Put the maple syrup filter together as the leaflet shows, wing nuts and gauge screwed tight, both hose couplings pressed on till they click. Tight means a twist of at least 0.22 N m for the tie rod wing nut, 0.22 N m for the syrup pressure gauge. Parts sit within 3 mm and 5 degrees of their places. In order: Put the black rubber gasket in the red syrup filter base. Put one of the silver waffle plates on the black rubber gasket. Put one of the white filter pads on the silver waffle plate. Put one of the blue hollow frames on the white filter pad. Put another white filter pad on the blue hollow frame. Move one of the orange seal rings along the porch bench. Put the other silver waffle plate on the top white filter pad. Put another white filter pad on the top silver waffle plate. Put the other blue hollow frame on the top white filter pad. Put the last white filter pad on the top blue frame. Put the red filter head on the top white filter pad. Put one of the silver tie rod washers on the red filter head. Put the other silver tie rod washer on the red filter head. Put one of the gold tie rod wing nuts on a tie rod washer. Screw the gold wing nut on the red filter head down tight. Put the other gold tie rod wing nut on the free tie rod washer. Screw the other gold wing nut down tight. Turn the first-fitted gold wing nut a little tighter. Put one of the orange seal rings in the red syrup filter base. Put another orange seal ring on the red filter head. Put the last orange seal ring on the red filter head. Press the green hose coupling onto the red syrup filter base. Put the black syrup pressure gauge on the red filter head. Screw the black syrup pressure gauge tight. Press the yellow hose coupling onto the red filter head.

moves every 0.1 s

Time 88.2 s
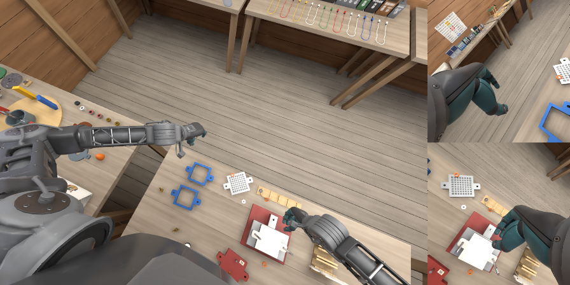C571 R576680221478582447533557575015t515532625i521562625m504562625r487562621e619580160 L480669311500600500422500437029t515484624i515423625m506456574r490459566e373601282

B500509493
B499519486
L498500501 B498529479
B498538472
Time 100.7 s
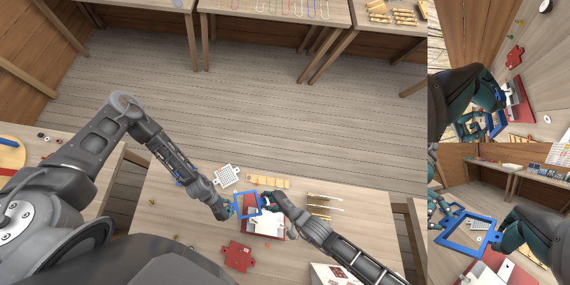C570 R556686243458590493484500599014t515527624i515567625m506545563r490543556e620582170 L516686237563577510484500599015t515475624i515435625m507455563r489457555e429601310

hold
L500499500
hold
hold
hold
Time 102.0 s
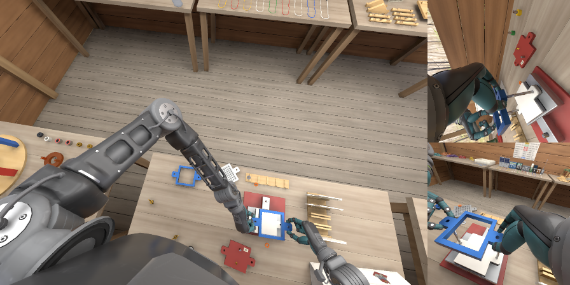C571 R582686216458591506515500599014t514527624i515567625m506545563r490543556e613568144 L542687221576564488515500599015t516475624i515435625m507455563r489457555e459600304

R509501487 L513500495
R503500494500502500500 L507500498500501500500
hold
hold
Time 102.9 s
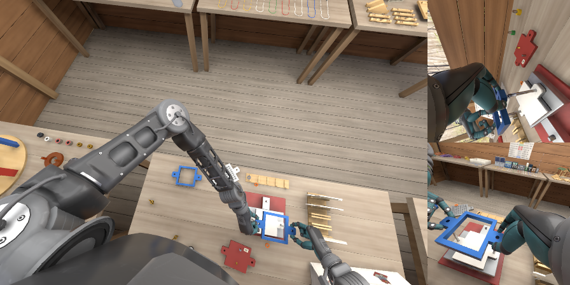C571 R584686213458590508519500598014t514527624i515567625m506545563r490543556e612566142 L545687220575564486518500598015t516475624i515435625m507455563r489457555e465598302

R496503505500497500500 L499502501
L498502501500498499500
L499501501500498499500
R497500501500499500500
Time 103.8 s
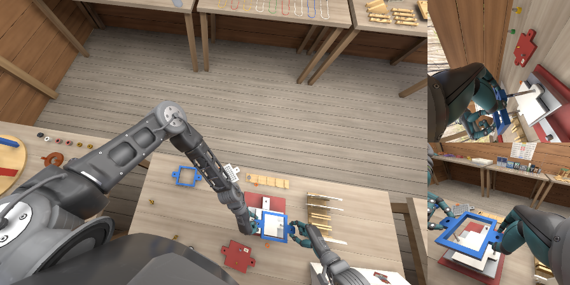C571 R584687214458591507516500599014t514527624i515567625m506545563r490543556e613567143 L544688220576564488515500599015t516475624i515435625m507455563r489457555e463601302

R498502501 L501501501
R498503501 L501502501
R498504501 L501504500
R498505500 L501504500
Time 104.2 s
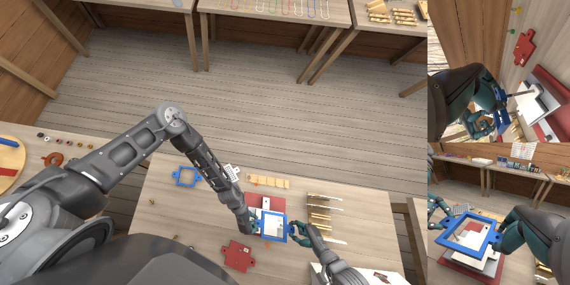C571 R584688214458591507516500599014t514527624i515567625m506545563r490543556e613568144 L544689220576564488516500599015t516475624i515435625m507455563r489457555e463601301

R498505500 L501504500
R498504501 L501504501
R498504501 L501505501
R498504501 L501504501
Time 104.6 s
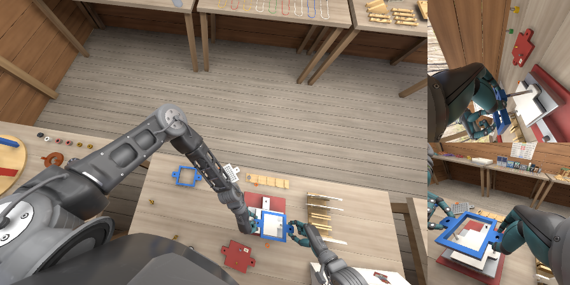C571 R584690214458591507516500599014t514527624i515567625m506545563r490543556e614569145 L544690220576564488516500599015t516475624i515435625m507455563r489457555e463603301

R498503501 L501502500
Rt505532488i506468487
hold
hold
R497510501 L500510501
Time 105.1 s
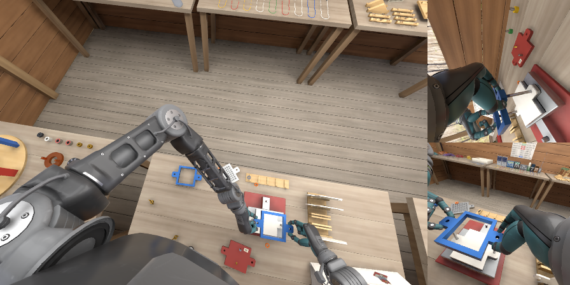C571 R584690214458591507516500599014t514527624i515567625m506545563r490543556e614570145 L544691220576564488516500599015t516475624i515435625m507455563r489457555e463603300

R497520501 L500520501
R497526501 L500526500
R498526500 L501526500
R498527500 L500527500
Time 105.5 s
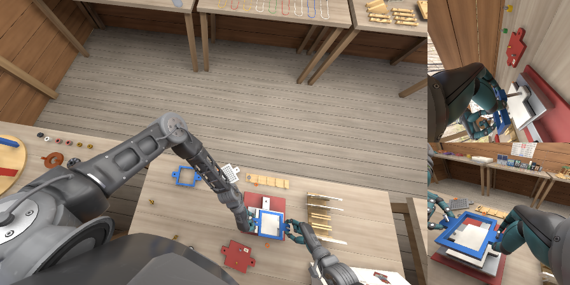C571 R584700214458591507516500599014t514527624i515567625m506545563r490543556e616577151 L544700220576564488515500599015t516475624i515435625m507455563r489457555e463609296

R498527501 L500526500
R498523501 L500522500
R498517501 L500517500
R498512501 L500512500
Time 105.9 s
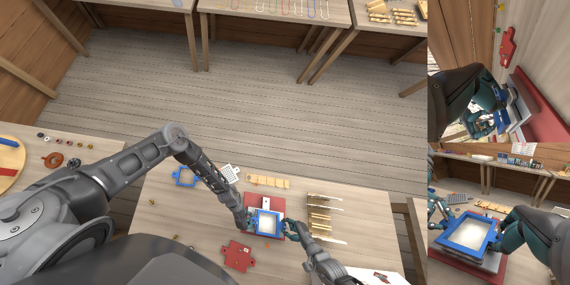C571 R584709214458591507516500599014t514527624i515567625m506545563r490543556e616584156 L544710220576564488515500599015t516475624i515435625m507455563r489457555e463615292

R498509501 L500509500
hold
Rt503525492i504475492 Lt502475492i503523492
Rt501509498i501491498 Lt501491498i501508498
Rt500499500i500501500 L501500500t501501500i501499500
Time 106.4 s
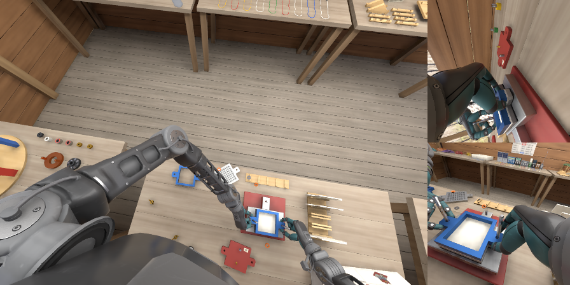C571 R584711214458591507516500599014t514527624i515567625m506545563r490543556e616586157 L544712220576564488515500599015t515475624i515435625m507455563r489457555e462617290

Rt500497500i500503500 Lt501503500i501497500
Rt500495500i500505500 Lt501505500i501495500
Rt501489500i501511500m500499505r500498504 Lt500510500i500489500m500501505r500502504
R500498500t501491500i501508500m500498507r500497506 L498499500t499507500m500502507r501503506
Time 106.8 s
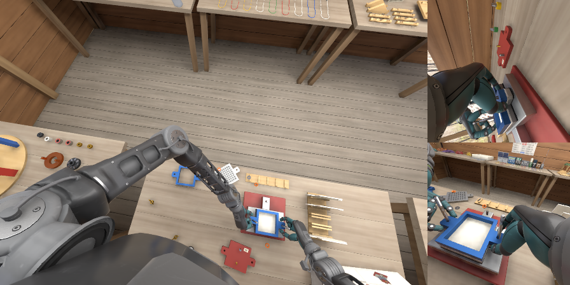C571 R583711214458591507516500599023t514521624i515574626m506544564r490543557e616586158 L544712220576564488515500599024t516481624i516428626m507456564r489457556e463617290

R504491500t500495500i500504500m500498508r500497507 L491493501t499503500i499495500m500501509r501502507
R509482499i500499500m500500506r500499506 L483486503r500501506
R512475499t500501500m500501504r500500504 L480480504m500499504r500500505
R511470498m500501503 L481473503t500499500
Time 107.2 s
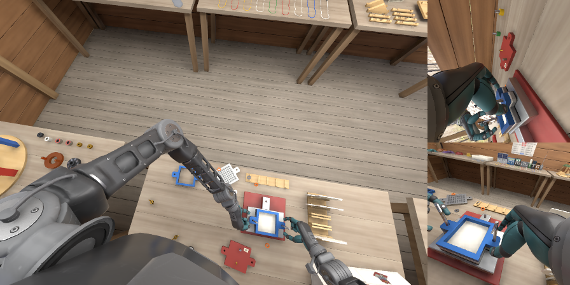C571 R586705214458591507516500599030t515516624i515577626m506543572r490540565e616580154 L539707221576564489515500599029t515484624i515423626m507457573r490460564e458614296

R509463499r500500501 L484463502
R507458499 L488455502
R506455499 L491451501
R505456499 L493453500
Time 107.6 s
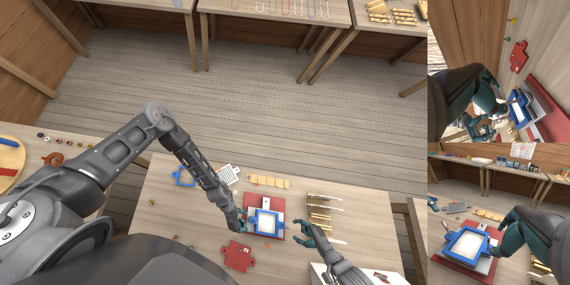C571 R590688213459591507516500599029t515516624i515577626m506543574r490540566e613567143 L533689222576564489515500599029t515484624i515423626m507456574r490459566e453603305

R503465499e493469490 L494462500m500500501
R502476499e498476499 L496473501
R501488500e500487502 L498485501
Re500495500
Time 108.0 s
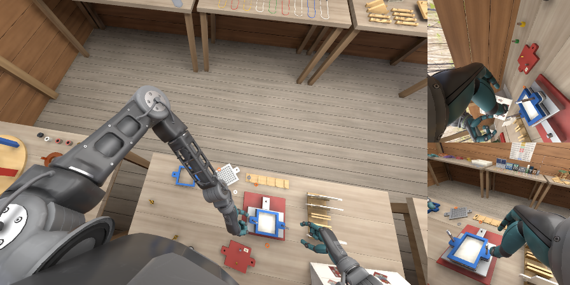C570 R591676213459591507516500599029t515516624i515577626m506543574r490540566e611557141 L531677222576564489515500599029t515484624i515423626m507456574r490459566e452594309

L500500500
hold
R500499500 L500500500
R500495500e500495499 L500495500e501495500
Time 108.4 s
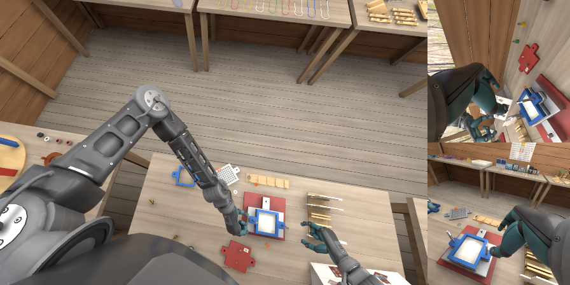C571 R591676213458591507516500599029t515516624i515577626m506543574r490540566e611557141 L531676222576564488515500599029t515484624i515423626m507456574r490459566e452594310

R500487500e500487499 L500487500e501487500
R500479500e499480499 L500479500e501479500
R500474500e499475499 L500475500e500475501
R500475500e500475500 L500475500e500476501
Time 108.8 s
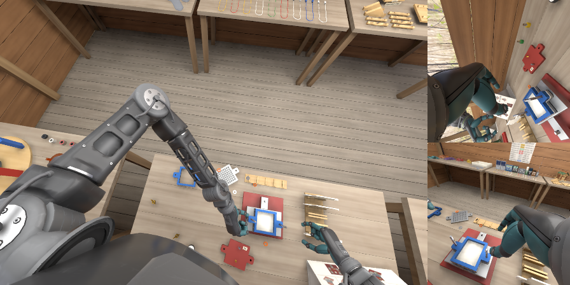C571 R592676213458591507515500599029t515516624i515577626m506543574r490540566e612559140 L532676222576564489515500599029t515484624i515423626m507456574r490459566e453596309

R500478500e500477500 L500477500e500478500
R500479500e500479500 L500479500e500479500
R500483500e501483501 L500483500e500482499
R500491500e502490501 L500491500e500490498
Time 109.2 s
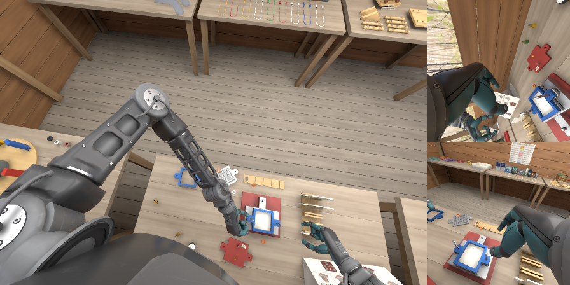C571 R595674215458591506514500599029t515516624i515577626m506543574r490540566e616556143 L534675223576564490513500599029t515484624i515423626m507456574r490459566e453593309

Le500496499
hold
hold
hold
hold
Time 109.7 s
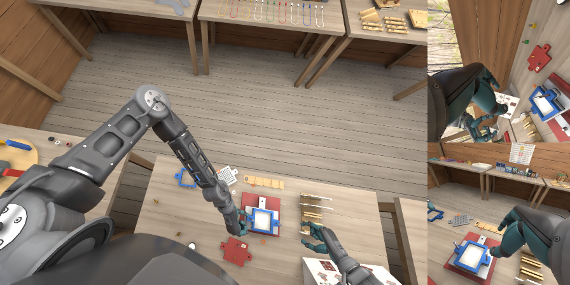C571 R594676215458591506514500599029t515516624i515577626m506543574r490540566e616557143 L534676223576564490513500599029t515484624i515423626m507456574r490459566e453594309

L500500500 B499503508
B497508524
B496514542
B495518556
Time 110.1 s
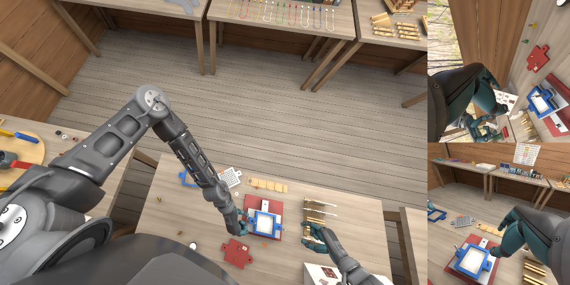C571 R594680214458591506514500599029t515516624i515577626m506543574r490540566e615561142 L534680223576564490514500599029t515484624i515423626m507456574r490459566e453597309

B495520562
B497520560
B498516550
B498511535
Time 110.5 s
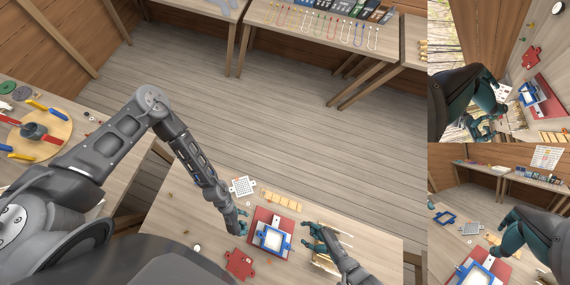C570 R593678217458591506513500599029t515516624i515577626m506543574r490540566e615559144 L533678225576564490513500599029t515484624i515423626m507456574r490459566e452596310

hold
hold
hold
hold
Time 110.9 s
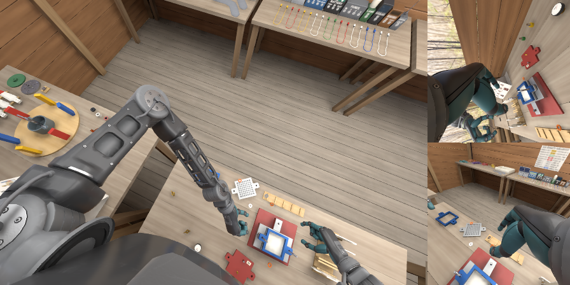C571 R595677213458591506515500599029t515516624i515577626m506543574r490540566e615558141 L535677222576564489515500599029t515484624i515423626m507456574r490459566e455595309

hold
hold
hold
Rt500497500i500504500m500500504r500500501
Rt500489501i502513501m499503520r500498513
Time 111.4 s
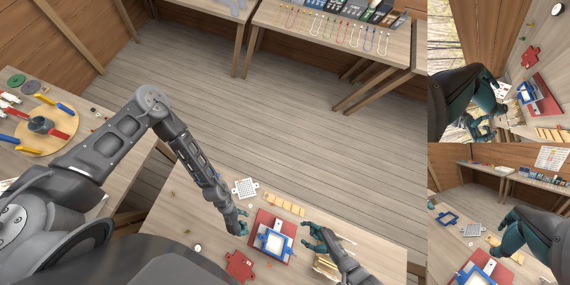C571 R595677214458591506515500599031t515515624i515579626m506543577r490540566e615558141 L535677223576564489514500599029t515484624i515423626m507456574r490459566e455595309

Rt500479501i504519501m498523542r498510539
Rt500476499i505523498m498555545r497546554
Rt500482497i504516497m499553529r496564541
Rm500536509r499549518
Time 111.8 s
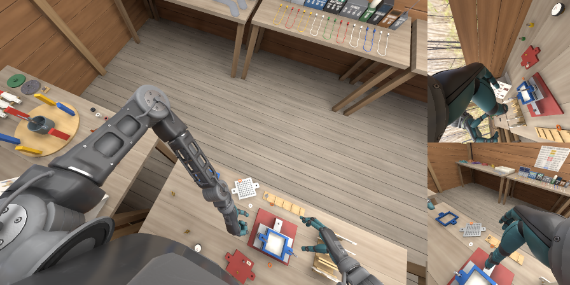C571 R595677214458591506515500599094t515490624i520604624m504594626r486589624e615558141 L535677223576564489514500599029t515484624i515423626m507456574r490459566e455595309

Rm500518500r501523500
Rr501511498
hold
hold
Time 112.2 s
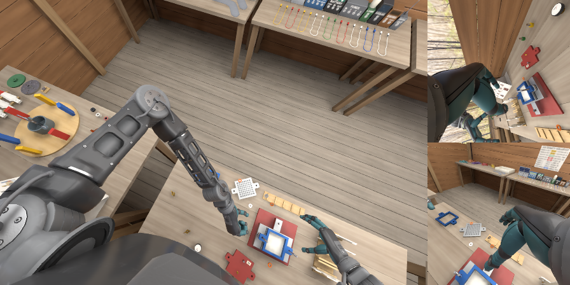C571 R595677214458591506515500599096t515488623i521606624m504606625r487606622e615558141 L535677223576564489514500599029t515484624i515423626m507456574r490459566e455595309

hold
R511506496499501498500t500514502i500487502m500492500r500492500
R523512491499503496500t500518502i500483502m500488500r500489500e502501503
R535519486498505493500t500516501i500485501m500488500r500489500e503505505
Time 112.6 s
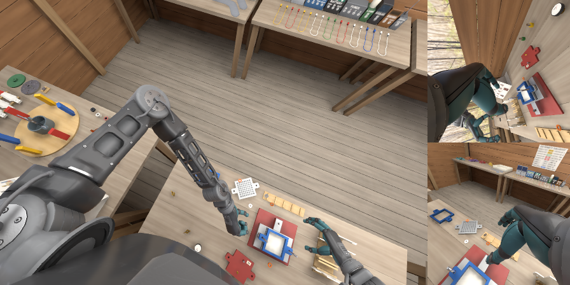C571 R601680211462592507518500598078t515501625i521592626m504597625r487597622e616558142 L535677223576564489514500599029t515484624i515423626m507456574r490459566e455595309

R544524482497506491500t500512500i500489500m500488500r500489500
R549526481497506490500t500511500i500490500m500488500r500489500
R550526481497506490500t500513500i500489500m500488500r500489500
R550526480497506490500t500512500i500489500m500488500r500489500
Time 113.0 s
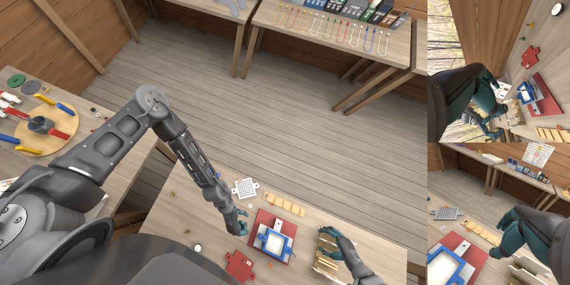C571 R622691203475597505526502596050t515516625i521579626m504583625r488584622e617563143 L535677223576564489514500599029t515484624i515423626m507456574r490459566e455595309

R550527480497506490500t500510500i500488500m500488500r500488500
R551527481497507490500t500509500i500489500m500488500r500488500
R551527481497507490500t500504500i500494500m500489500r500488500
R549526481497506490500t500503500i500496500m500495500r500494500
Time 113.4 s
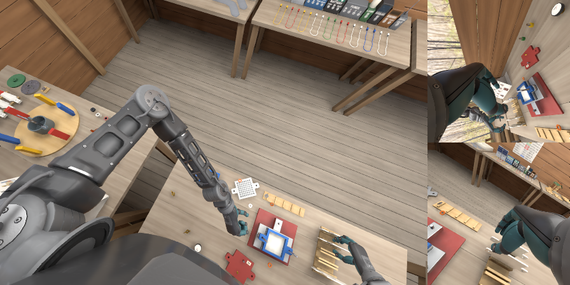C571 R644703194489599503535501594028t515525625i521567626m504568626r488569622e619571147 L535677223576564489514500599029t515484624i515423626m507456574r490459566e455595309

R545524482497506490500i500497499m500499499r500496500
R535519487497505492500t501508498i500494498m500499499
R523513491498503495500t501503499i500499499
R513507495499502497500t501506499i500497500m500497500
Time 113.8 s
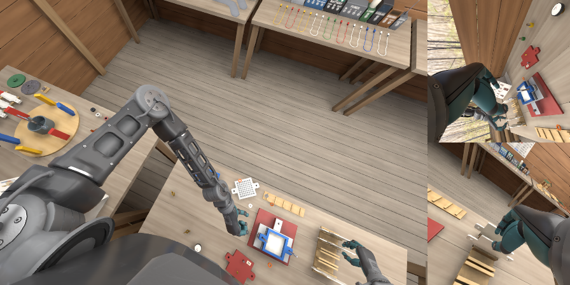C571 R657710189499600500541500591020t515530623i521563624m504567625r488567622e619580151 L535677223576564489514500599029t515484624i515423626m507456574r490459566e455595309

R506503497t501508498i500496499m500496499
hold
Rt499495501i500504501m500501501
hold
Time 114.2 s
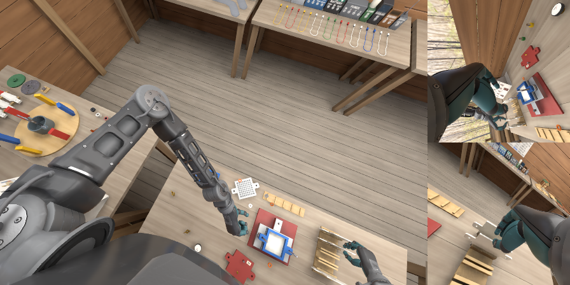C571 R658710189500600500541500591016t516533623i521562625m504565625r488567622e619581152 L535677223576564489514500599029t515484624i515423626m507456574r490459566e455595309

hold
hold
R502506500
R504513500
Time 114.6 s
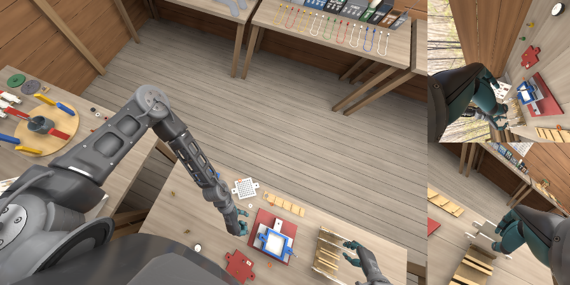C571 R659711189500600500542500591023t515528624i521565625m504566625r488567622e619581152 L535677223576564489514500599029t515484624i515423626m507456574r490459566e455595309

R503517501
R502517500
R501516500
R500513500t500505500i500495500m500495500r500494500
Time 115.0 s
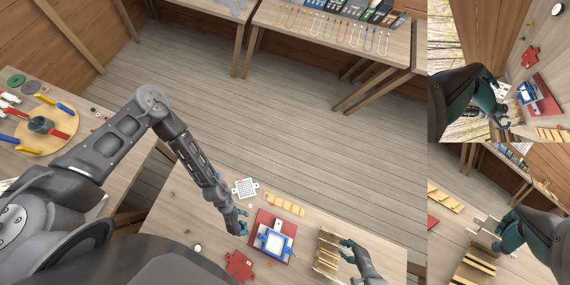C571 R660719189499600500541500591023t515528624i521565625m504566625r488567622e619589156 L535677223576564489514500599029t515484624i515423626m507456574r490459566e455595309

R500508500
R501504500i500495500m500495500r500494500
Rt500504500i500494500m500494500r500494499
Ri500495500m500495500r500494500
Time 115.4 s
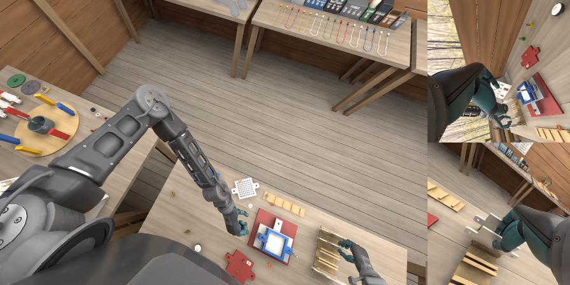C571 R660720189500600500541500591010t515534624i521558626m504559626r487559622e618591157 L535677223576564489514500599029t515484624i515423626m507456574r490459566e455595309

Rt500503501i500494500m500494500r500494500
Rt500504501i500494500m500494500r500495500
Rt500504500i500494500m500494500r500495500
Rt500507499
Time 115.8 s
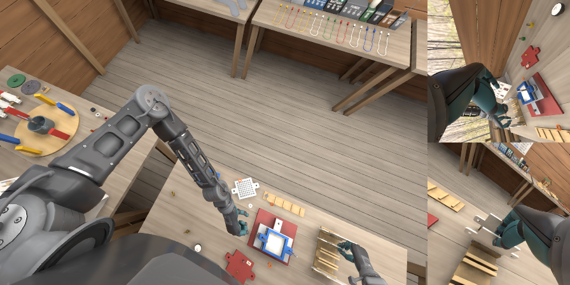C571 R660720189500600500541500591001t515536625i521552626m504553626r487553622e618591157 L535677223576564489514500599029t515484624i515423626m507456574r490459566e455595309

Rt500506498i500497499m500499499r500494500
Rt501512496i500495498m500498498r500498499
Rt502517494i500492496m500497497r501496498
R500499500t502517494m500496498r501495498
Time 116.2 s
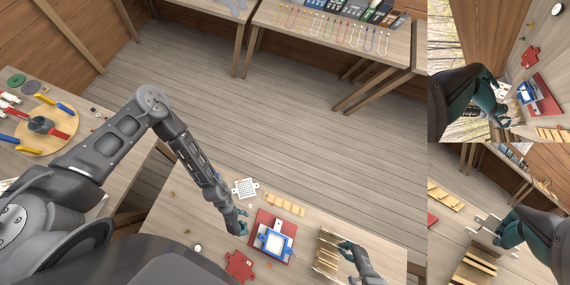C571 R660720189500600500541500591000t515537625i521551625m504552625r487552622e618591157 L535677223576564489514500599029t515484624i515423626m507456574r490459566e455595309

R499489500r501496498
R500476500
R502463499r501495498
R501456500500500500500r501496498
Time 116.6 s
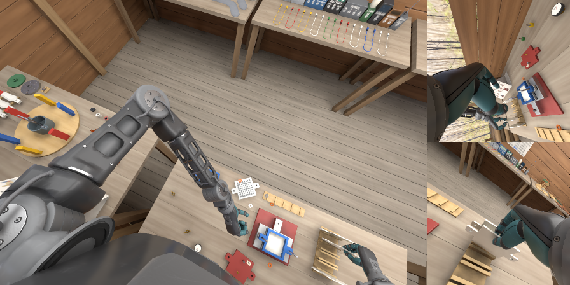C571 R660709189500600500541500591000t516538625i522552626m504552625r488550622e619582153 L535677223576564489514500599029t515484624i515423626m507456574r490459566e455595309

R500453500
R500454500
R500463500
R500475500i498490496r500499499
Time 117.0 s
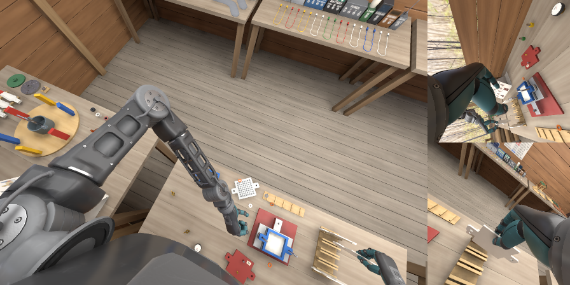C571 R660692189500600500541500591000t516538625i522553626m504552625r488550621e618566145 L535677223576564489514500599029t515484624i515423626m507456574r490459566e455595309

R499488500
R500496500
hold
R500500500
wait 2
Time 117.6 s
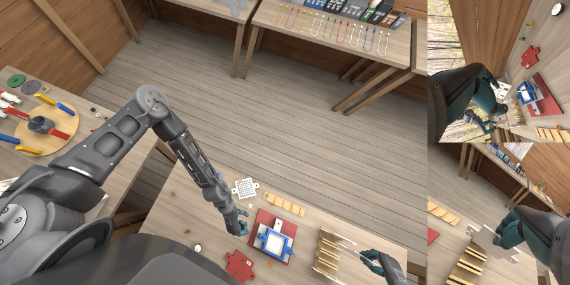C571 R660690189500600500541500591000t516538624i521553626m504552625r488550621e617563144 L535677223576564489514500599029t515484624i515423626m507456574r490459566e455595309

R492496498503506506500e497496494 L502505500497493503500
R484491496506514512500t500515494 L504510499494485506500
R477487494509520517500 L504515498491478508500
R473486494510522520500 L506517499489474508500
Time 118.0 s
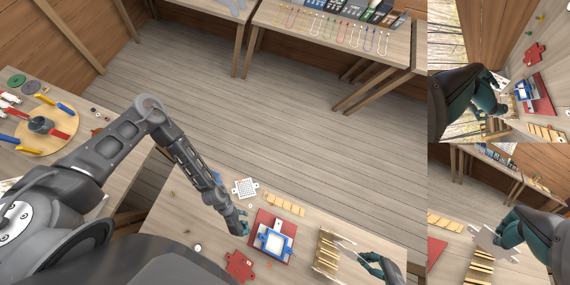C571 R654687188486599509556501583000t515538624i521553626m504552625r488550621e615560141 L536681223573569498495508600029t515484624i515423626m507456574r490459566e449605306

R472487493511523522500 L506518500488473509500
R472488493511524522500 L506518500489473510500
R471490493511524522500 L507518501489472510500
R470493492511524521500 L506519500488472510500
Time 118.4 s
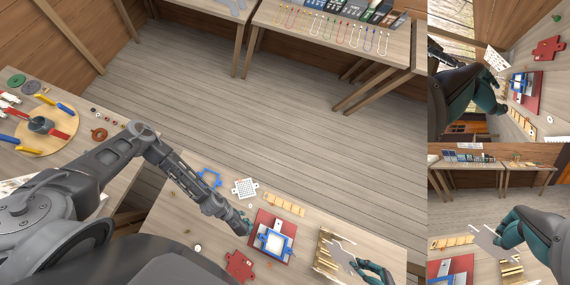C571 R641681186463587533580511559000t515538624i521553626m504552625r488550621e613555138 L539689223560579512456520587029t515484624i515423626m507456574r490459566e435624293

R470496493511524521500 L506519500489472510500
R470498493511524521500 L507518501489472510500
R469501492511523522500 L508518500489472509500
R468503493512523522500 L508518501489472509500e492524453
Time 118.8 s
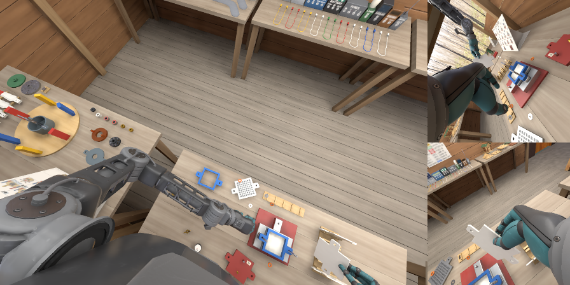C571 R627679184456567560590530532000t515538624i521553626m504552625r488550621e613555138 L541698223540590518422524558029t515484624i515423626m507456574r490459566e427638274

R468506494511524521500 L508518501489472509500
R468509494511524521500 L508518502489472510500
R467513493511523522500 L508518501489473510500
R467515494511523522500t500514495r500499500 L508518501489473510500
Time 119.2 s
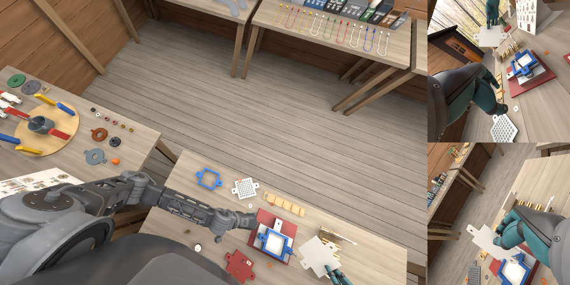C571 R614682182464541584583554508000t515538624i521553626m504552625r488550621e615563141 L544706224520597514403517519029t515484624i515423626m507456574r490459566e428645256

R467518494511524521500 L508518502489473509500
R466520494511524521500 L507517502490473509500
R465523495511524521500 L506514502492479508500
R465524496510523522500 L505510501494485506500
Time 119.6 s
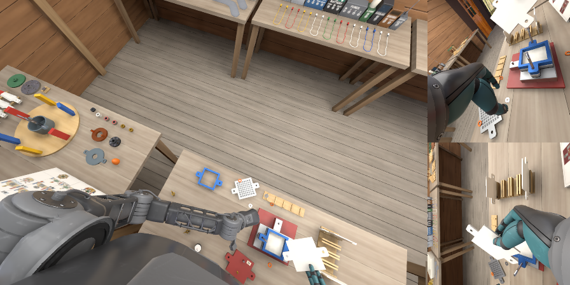C571 R601689180488519597563577493000t515538624i521553626m504552625r487550622e617580147 L546713224503600503402503481029t515484624i515423626m507456574r490459566e433647240

R464526496511523522500 L502506502497491503500
R465527496511524521500 L501502500499496501500
R464529496510524521500
R466529498510523521500
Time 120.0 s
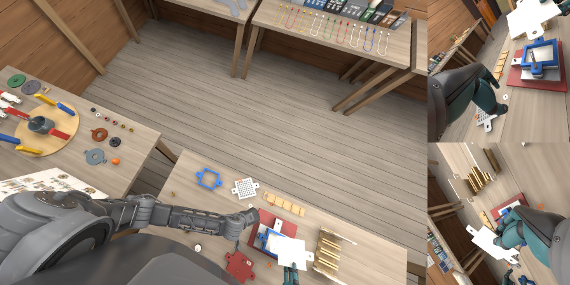C571 R587700179518503598532594491000t515538624i521553626m504552625r487550622e612602152 L546714224500600500404500473029t515484624i515423626m507456574r490459566e435647237

R472524498508519517500
R480517499506514512500
R490510499503508507500
R496505500501504503500
